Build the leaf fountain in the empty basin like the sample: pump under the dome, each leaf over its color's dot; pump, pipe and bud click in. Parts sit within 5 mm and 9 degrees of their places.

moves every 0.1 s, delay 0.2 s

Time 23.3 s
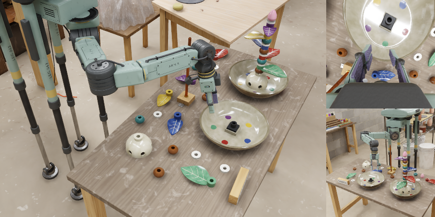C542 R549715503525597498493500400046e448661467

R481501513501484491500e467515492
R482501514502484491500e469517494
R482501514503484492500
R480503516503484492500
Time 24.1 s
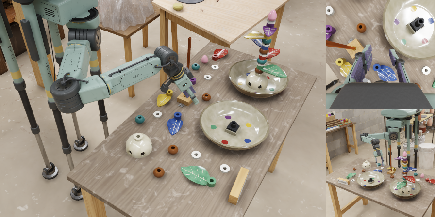C542 R530716517546586521542500409046e420677464

R479508525505486494500
R483508523504488495500
R488507520503491497500
R493505513502494499500
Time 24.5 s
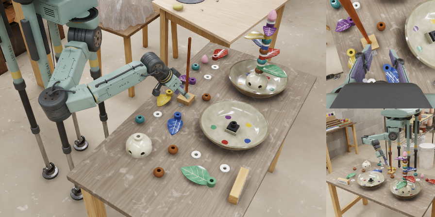C542 R521719527549579538561500421046e410688466

R496503508
R499502503501499500500
hold
R500500499500500500500
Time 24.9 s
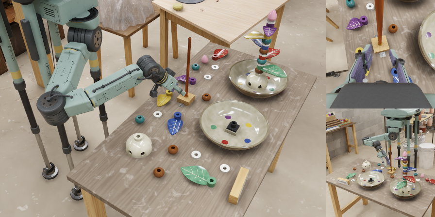C542 R518721532547577543567500426046e409691467

hold
hold
R501500501
R508502507
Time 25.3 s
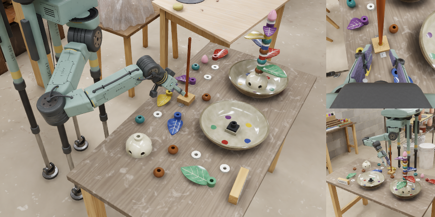C542 R518721532547577543567500426046e409691467

R515504513
R519506518e529498497
R520505519e532496498
R518504516
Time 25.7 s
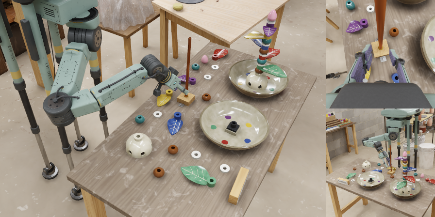C542 R524723537547577544568500426046e418691466

R512503511
R506502505
hold
R500500500
